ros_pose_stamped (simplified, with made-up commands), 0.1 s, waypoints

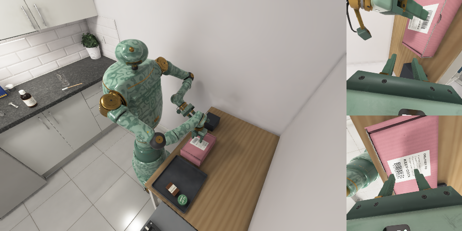R 458 26 106, 3 0 -100, 99 -15 3, 52. L 397 149 158, 86 -13 -49, -49 5 -87, 42. Base. Camera 633 -616 1003, -34 61 -71, 87 48 -1
right_pose: {position: {x: 0.4581, y: 0.0258, z: 0.1058}, orientation: {x: 0.758, y: 0.652, z: 0.012, w: 0.012}}
right_gripper: {position: 0.0517}
left_pose: {position: {x: 0.3968, y: 0.1492, z: 0.1581}, orientation: {x: -0.571, y: 0.646, z: -0.387, w: 0.326}}
left_gripper: {position: 0.0420}
base: {forward: 0.0000, left: 0.0000, turn_left: 0.000}

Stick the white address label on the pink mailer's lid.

right_pose: {position: {x: 0.4552, y: 0.0023, z: 0.1420}, orientation: {x: 0.758, y: 0.652, z: 0.010, w: 0.010}}
right_gripper: {position: 0.0764}
left_pose: {position: {x: 0.3974, y: 0.1492, z: 0.1575}, orientation: {x: -0.571, y: 0.645, z: -0.387, w: 0.328}}
left_gripper: {position: 0.0694}
base: {forward: -0.0001, left: 0.0000, turn_left: 0.000}
